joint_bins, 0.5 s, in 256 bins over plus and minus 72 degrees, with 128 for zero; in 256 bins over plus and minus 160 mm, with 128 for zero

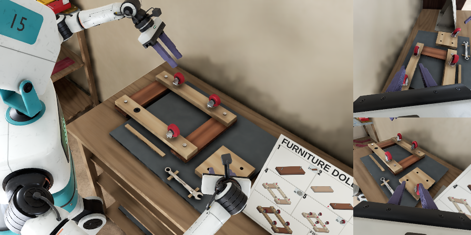R joints 58 45 -38 85 -83 78 -40, 577 -169 148, 24 71 -66, 93 -36 -4, 46. L joints 84 69 -65 95 -84 69 -10, 582 323 226, 54 -38 -75, -58 -82 0, 48. Torso joints 296. Base. Camera 250 -740 1076, 21 66 -73, 96 -29 1

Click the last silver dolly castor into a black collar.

134 122 123 115 121 131 123 91 128 128 128 128 128 128 128 95 128 128 128 128
